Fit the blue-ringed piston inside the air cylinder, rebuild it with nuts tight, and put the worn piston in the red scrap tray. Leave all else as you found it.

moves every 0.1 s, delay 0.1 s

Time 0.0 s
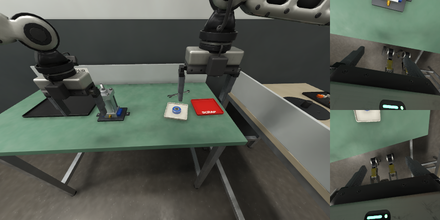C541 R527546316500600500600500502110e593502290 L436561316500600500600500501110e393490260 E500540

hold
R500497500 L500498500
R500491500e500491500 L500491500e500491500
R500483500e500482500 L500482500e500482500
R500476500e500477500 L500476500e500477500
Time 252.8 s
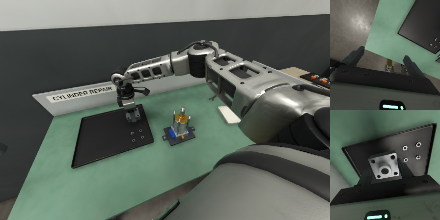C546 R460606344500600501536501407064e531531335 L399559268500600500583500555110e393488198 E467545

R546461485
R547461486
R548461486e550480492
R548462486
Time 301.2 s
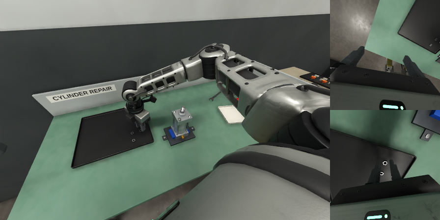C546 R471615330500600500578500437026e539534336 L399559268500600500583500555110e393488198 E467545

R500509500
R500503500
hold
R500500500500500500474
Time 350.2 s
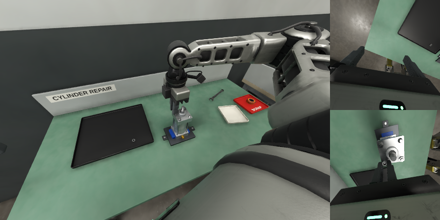C546 R510582330500600500529500404012e582522327 L399559268500600500583500555110e393488198 E467545

R499500502500556500500
R500500502500556500500
R501500502500557500500e502498499
R501500502500557500500
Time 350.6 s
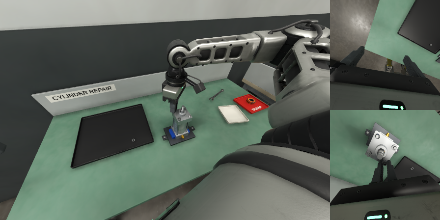C546 R510582331500600500449500414012e581521327 L399559268500600500583500555110e393488198 E467545

R501500502500556500500
R501500501500552500500
R501500501500533500500
R500500501500509500510
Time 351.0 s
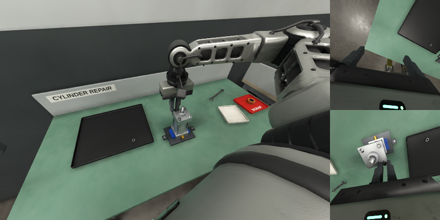C546 R510582332500600500402500478012e582521327 L399559268500600500583500555110e393488198 E467545

R499500500500479500508e499496500
R498500500500456500500
R498500499500445500500
R498500498500443500500
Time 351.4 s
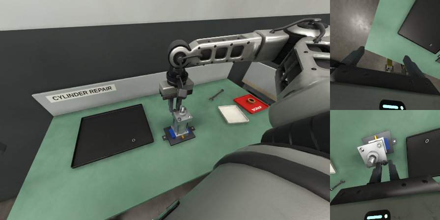C546 R510582332500600500406500467020e582520327 L399559268500600500583500555110e393488198 E467545

R499500498500444500500
R499500498500444500500e500498500
R499500498500443500500
R500500498500443500500
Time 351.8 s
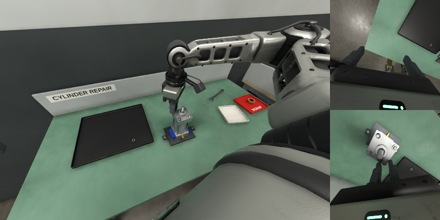C546 R509582331500600500471500404020e581521327 L399559268500600500583500555110e393488198 E467545

R501500498500444500500
R501500498500448501500
R500500498500467500500e501499500
R500500499500491500480
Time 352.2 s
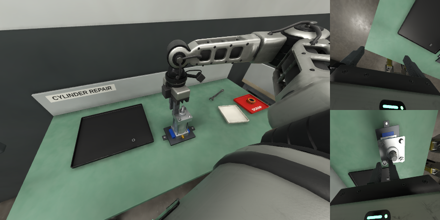C546 R510582330500600500550500413020e582522327 L399559268500600500583500555110e393488198 E467545

R499500501500521500500
R500501502500545500500
R500501503500555500500e499498500
R500501503500556500500
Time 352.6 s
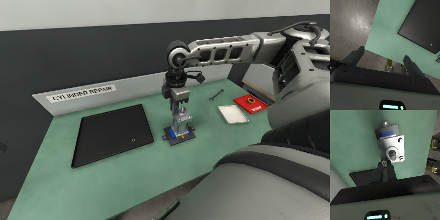C546 R509582330500600500530500405012e581522328 L399559268500600500583500555110e393488198 E467545

R501501502500556500500
R501501502500557500500
R502501502500557500500e501497499
R502501501500556500500
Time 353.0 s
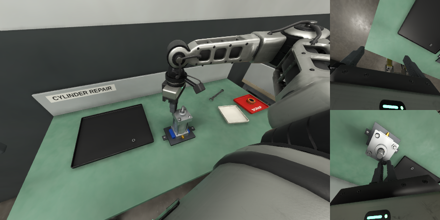C546 R509582331500600500449500414012e581521327 L399559268500600500583500555110e393488198 E467545

R502501501500556500500
R502501500500553500500
R501501500500534500500
R500501499500508500510
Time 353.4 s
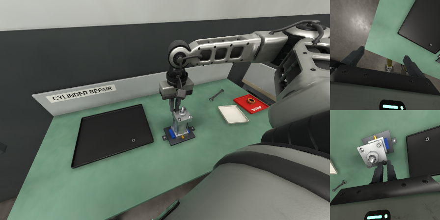C546 R510582332500600500402500478012e582521327 L399559268500600500583500555110e393488198 E467545

R499501499500478500508e499498500
R498501499499455500500
R498499499500445500500
R498499499500444500500
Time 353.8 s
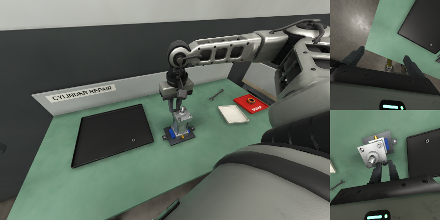C546 R510583332500600500410500457020e582521327 L399559268500600500583500555110e393488198 E467545

R499500498500444500500e498500501
R498500498500444500500
R499500498500443501500
R500500498500443500500e502498499
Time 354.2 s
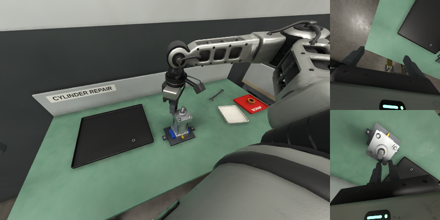C546 R509583331500600500471500404020e581522328 L399559268500600500583500555110e393488198 E467545

R501500498500444500500
R500500497500448500500
R501500498500467500500
R500500500500491500480
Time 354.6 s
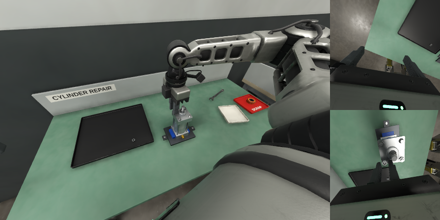C546 R509582330500600500550500413020e581521327 L399559268500600500583500555110e393488198 E467545

R500500501500521500500
R499501502500544500500
R499501502500555500500e500496500
R500501502500557500500
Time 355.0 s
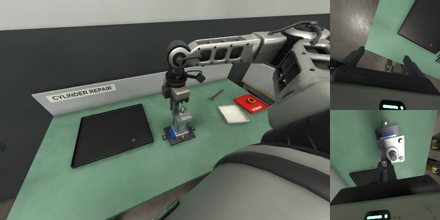C546 R509582330500600500530500405012e581522327 L399559268500600500583500555110e393488198 E467545

R500501502500557500500
R501501502500556500500
R501501502500556500500
R502501501500557500500e502498499
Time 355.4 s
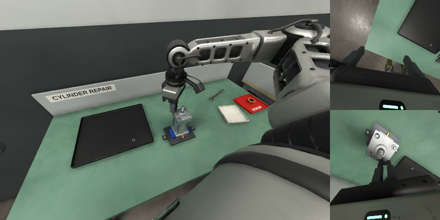C546 R510582331500600500449500414012e581521327 L399559268500600500583500555110e393488198 E467545

R502501501500557500500
R502501501500552500510
R501501500500533500508
hold
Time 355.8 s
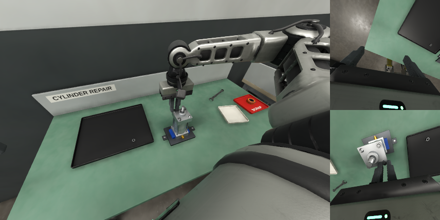C546 R510583332500600500402500478014e582521327 L399559268500600500583500555110e393488198 E467545

R500500500500502500500
hold
hold
R499499500500477500500
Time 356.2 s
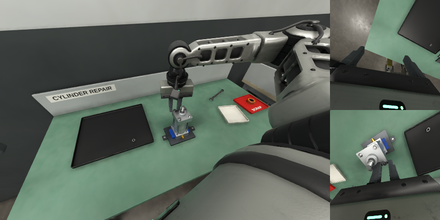C546 R510583332500600500401500489020e582521327 L399559268500600500583500555110e393488198 E467545

R498499500500453500500e498498501
R498500499500444500500
R498500498500444500500
R499500498499444500500
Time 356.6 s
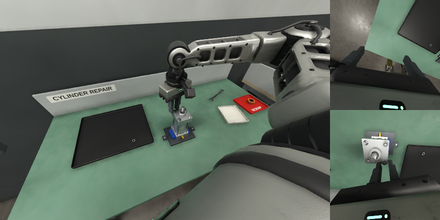C546 R510583332500600500427500432020e582521327 L399559268500600500583500555110e393488198 E467545

R499499498500443500500e500499500
R500500498500443500500
R500500497500444500500
R500500498500444500500
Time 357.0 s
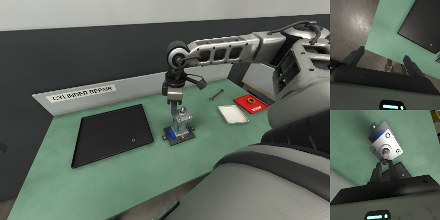C546 R510583331501600500492500400020e581521328 L399559268500600500583500555110e393488198 E467545

R501500498500447500500e501498499
R501500499500467500500
R500500500500492500480
R499500501499521500500
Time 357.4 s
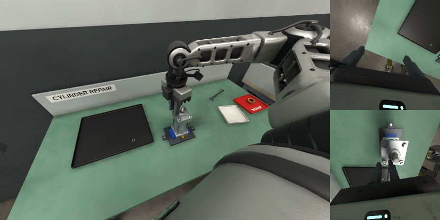C546 R510582330500600501558500419019e582521327 L399559268500600500583500555110e393488198 E467545

R499500502499544500500
R499500502500555500500
R500500502500557500500
R500500502500556500500e501496499
